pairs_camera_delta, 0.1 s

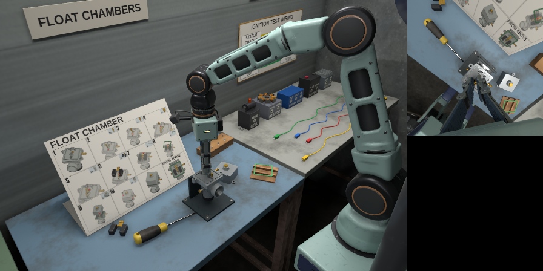R 7 96 940, 4 86 52, -15 -50 85, 9. Base. Camera 719, -3 -86 -52

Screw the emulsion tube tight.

position x=+0 y=-1 z=+2 rotation rx=+0.5 ry=+14.1 rz=+8.5 grip=-9
